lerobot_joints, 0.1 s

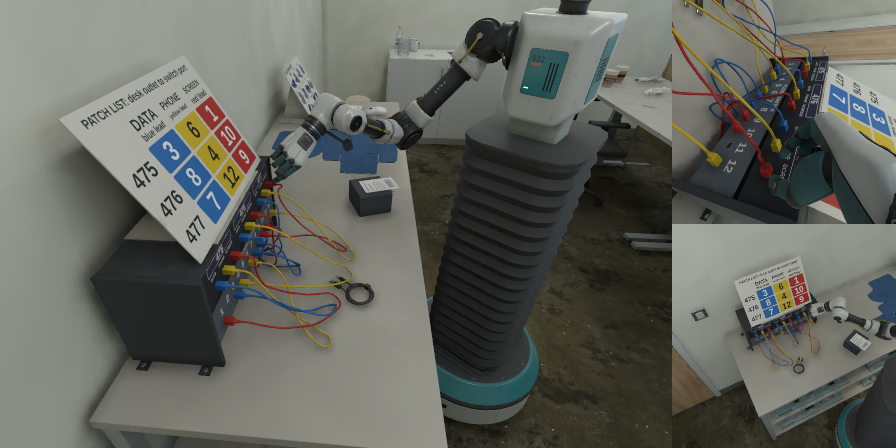R joints 20 29 99 21 -62 -49, 579 -437 204, 44 -56 -70, 79 61 0, 13, tips 15 27 124, 15 66 125, 6 43 75, -10 40 66, -21 39 59. Torso joints 448. Base. Camera 1116 294 683, -59 -56 -58, -69 72 0
{"j1.pos": 19.6, "j2.pos": 29.3, "j3.pos": 98.9, "j4.pos": 21.3, "j5.pos": -62.0, "j6.pos": -49.0, "grip.pos": 13, "thumb_x.pos": 14.6, "thumb_y.pos": 27.2, "thumb_z.pos": 124.0, "index_x.pos": 15.4, "index_y.pos": 66.1, "index_z.pos": 125.1, "middle_x.pos": 5.8, "middle_y.pos": 43.3, "middle_z.pos": 74.8, "ring_x.pos": -9.6, "ring_y.pos": 40.3, "ring_z.pos": 66.1, "little_x.pos": -21.4, "little_y.pos": 39.1, "little_z.pos": 59.5, "t1.pos": 448.1, "forward.pos": 0.0, "left.pos": 0.0, "turn_left.pos": 0.0}

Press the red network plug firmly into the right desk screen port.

{"j1.pos": 19.7, "j2.pos": 29.4, "j3.pos": 97.8, "j4.pos": 21.7, "j5.pos": -61.0, "j6.pos": -49.7, "grip.pos": 13, "thumb_x.pos": 14.6, "thumb_y.pos": 27.1, "thumb_z.pos": 124.0, "index_x.pos": 15.1, "index_y.pos": 66.6, "index_z.pos": 125.1, "middle_x.pos": 5.7, "middle_y.pos": 43.2, "middle_z.pos": 74.8, "ring_x.pos": -9.7, "ring_y.pos": 40.3, "ring_z.pos": 66.2, "little_x.pos": -20.7, "little_y.pos": 39.1, "little_z.pos": 59.0, "t1.pos": 448.1, "forward.pos": 0.0, "left.pos": 0.0, "turn_left.pos": 0.0}
